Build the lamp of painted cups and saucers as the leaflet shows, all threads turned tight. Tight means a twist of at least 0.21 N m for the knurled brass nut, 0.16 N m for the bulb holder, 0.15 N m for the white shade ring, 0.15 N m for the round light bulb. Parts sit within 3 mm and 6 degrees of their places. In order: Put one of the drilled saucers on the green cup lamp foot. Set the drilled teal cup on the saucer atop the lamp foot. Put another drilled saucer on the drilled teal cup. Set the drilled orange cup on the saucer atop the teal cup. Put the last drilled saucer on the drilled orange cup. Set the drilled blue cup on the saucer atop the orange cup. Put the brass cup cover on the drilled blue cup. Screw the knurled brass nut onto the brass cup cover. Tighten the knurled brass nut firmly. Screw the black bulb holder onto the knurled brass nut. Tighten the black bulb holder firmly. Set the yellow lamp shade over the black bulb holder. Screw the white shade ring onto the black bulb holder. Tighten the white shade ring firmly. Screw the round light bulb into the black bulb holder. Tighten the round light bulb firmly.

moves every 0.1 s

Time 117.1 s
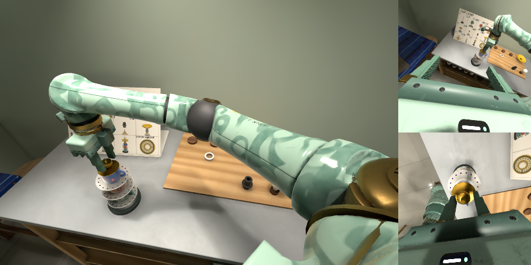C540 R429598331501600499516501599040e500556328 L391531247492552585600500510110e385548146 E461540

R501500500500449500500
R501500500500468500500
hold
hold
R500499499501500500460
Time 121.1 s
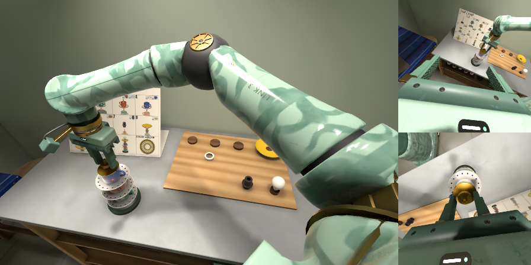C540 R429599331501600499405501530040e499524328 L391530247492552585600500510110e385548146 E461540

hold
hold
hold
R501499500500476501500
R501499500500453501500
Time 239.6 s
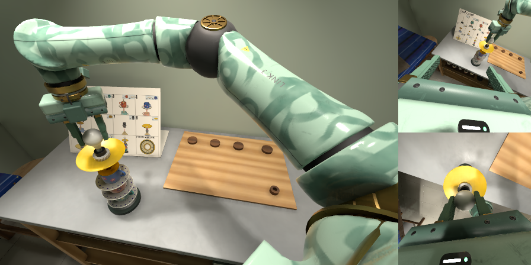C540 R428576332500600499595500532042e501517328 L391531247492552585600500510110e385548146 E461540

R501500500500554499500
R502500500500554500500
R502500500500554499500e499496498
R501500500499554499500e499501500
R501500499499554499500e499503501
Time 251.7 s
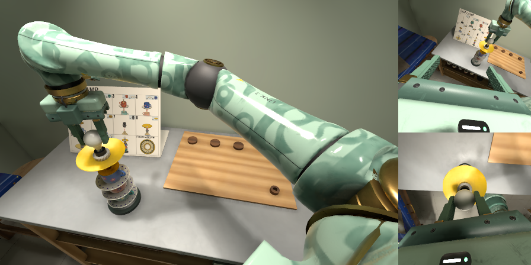C540 R429577331500600500600500502043e500536331 L391531247492552585600500510110e385548146 E461540

R501499501499555500500
R501499501500555500500
R501499501500556499500
R501499501500556499500
R501499500499555499500
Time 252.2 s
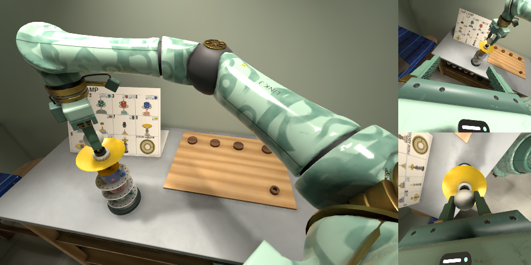C540 R428577331500600500552500414043e501528330 L391531247492552585600500510110e385548146 E461540

R501499500499555499500
R501499500499555499500
R501499500499555499500
R501499500499555499500
R501499500498555500500
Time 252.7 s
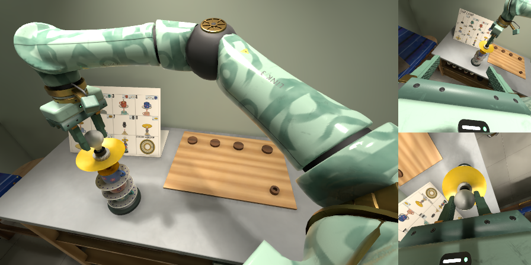C540 R429577331501600500451501413043e501520328 L391531247492552585600500510110e385548146 E461540

R501499500499554500500
R501499499499554500500
R501499500499555500500
R500499500499555500500e501494497
R500499500499554500500e501498499
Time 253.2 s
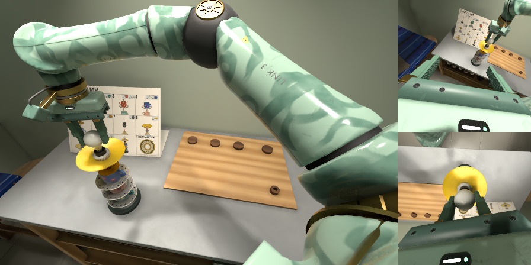C540 R429577331501600500400501499043e500513326 L392530247492552585600500510110e385548146 E461540

R500499500499550500500
R500499500500531500500
R501499500500511500512
hold
hold
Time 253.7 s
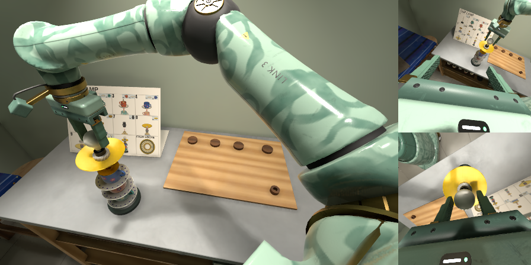C540 R429577331501600499407501537055e500511325 L392530247492552585600500510110e385548146 E461540

hold
hold
hold
R500500499
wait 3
R501499500500478501500
R501499500500457501500
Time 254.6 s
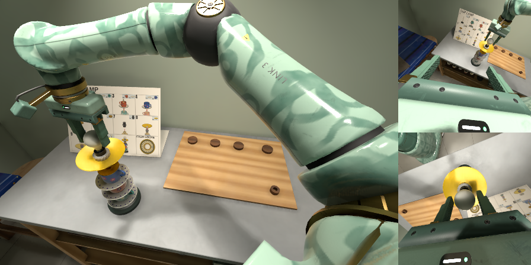C540 R429577331500600499401500514055e501513326 L392530247492552585600500510110e385548146 E461540

R501500500501450500500
R500500499501449500500
R500500499500450501500
R501500500500450501500
R501500500500449500500
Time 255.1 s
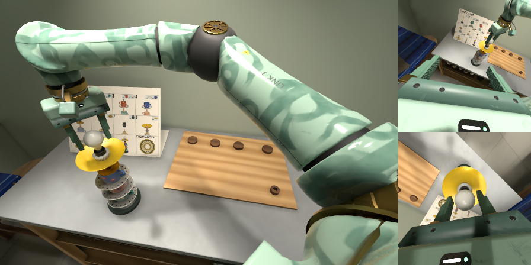C540 R429577331500600499425500433055e502521329 L392530247492552585600500510110e385548146 E461540

R500499500500450500500
R500499500501450500500
R501500500501450501500
R501500500500450501500
R501500500500449500500
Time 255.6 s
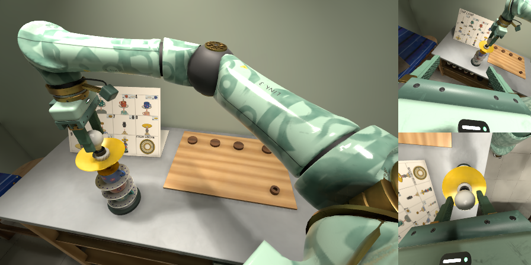C540 R429576331500600499522499403055e501529331 L392530247492552585600500510110e385548146 E461540

R500500499501449500500
R500500499501450500500
R500500500500450500500
R501500500500450501500
R501500500500450501500
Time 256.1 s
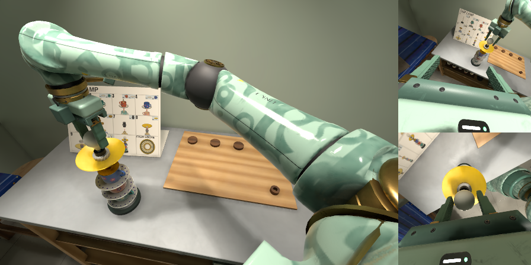C540 R429577331500600499589499455055e500536330 L392530247492552585600500510110e385548146 E461540

R500500500501450500500
R500500499501449500500
R500499499500449501500
R501500500500450501500
R501500500501454500500e498506498
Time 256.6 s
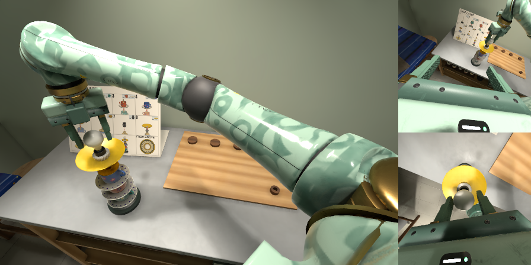C540 R429577331500600499583500556055e498543329 L392530247492552585600500510110e385548145 E461540

R500499500501471500500
R500499500500490500500
hold
R501500500500501500460
R501500499500501500460
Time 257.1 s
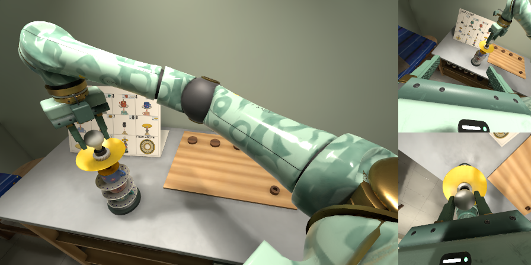C540 R429577331501600499572500569043e498543329 L392530247492552585600500510110e385548146 E461540

R501500500500500500460
R501500500500500500490
R501500500500504500490
R501500500500522500490
R501500500500541500500
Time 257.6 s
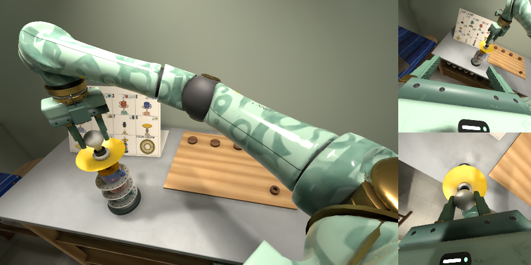C540 R429577331501600500586500551042e498542329 L392530247492552585600500510110e385548146 E461540

R501500500500549500500
R501500500500551500500
R501500500500551500500
R501500500500551500500
R501500500499551499500
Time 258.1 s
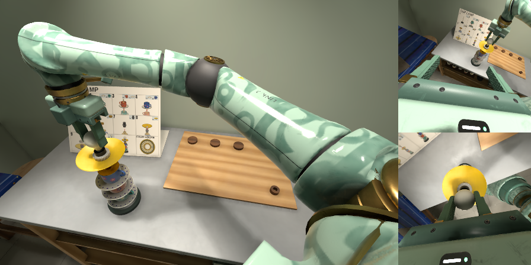C540 R429577331500600500591500458042e500535331 L392530247492552585600500510110e385548146 E461540

R501500500499550499500
R501500500500550499500
R501500500500551499500
R501500500499551499500
R501500500499550499500
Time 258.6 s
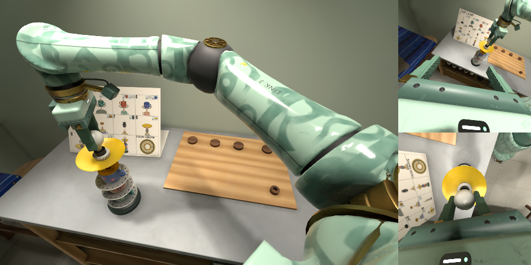C540 R429577331500600500516500401042e501527330 L392530247492552585600500510110e385548146 E461540

R501500499499550499500
R501500499499551499500
R501500499499550500500
R501500499499550500500
R501500499499551500500
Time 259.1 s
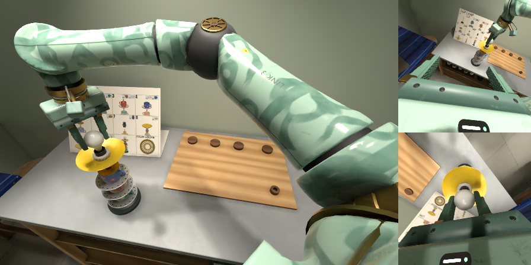C540 R429577331501600500435501424042e501519328 L392530247492552585600500510110e385548146 E461540

R500500499499550500500
R500500499499550500500
R500501499499551500500
R500501499499550500500e501493497
R501501499500547500500
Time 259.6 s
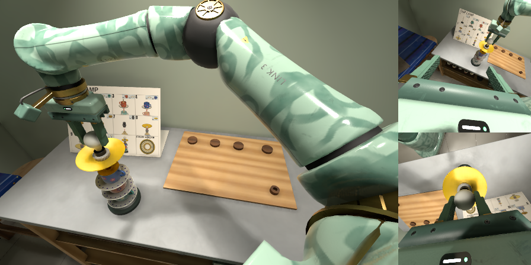C540 R429577331501600499401501511042e500514326 L391530247492552585600500510110e385548146 E461540

R501501499500529500500
R500501500500510500500
hold
R501501500
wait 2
R501501500500502500518
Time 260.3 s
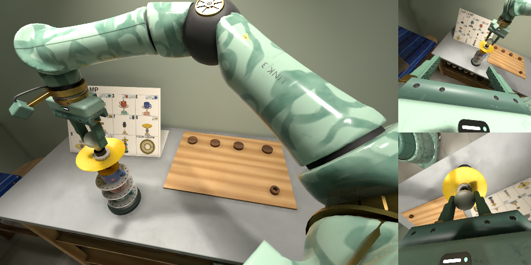C540 R429577331500600500406501534042e501512325 L392530247492552585600500510110e385548146 E461540

hold
hold
R500499500500501500500
hold
hold
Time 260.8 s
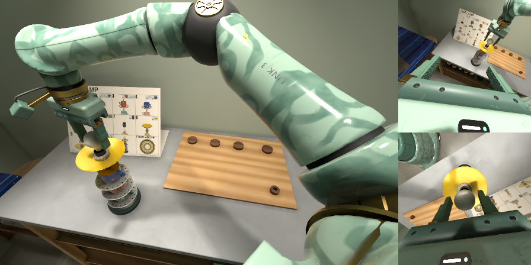C540 R429578331501600499407501536060e500512325 L392530247492552585600500510110e385548146 E461540

R500486499
R501472499500500500519
R506463496
R513461492
R526471485
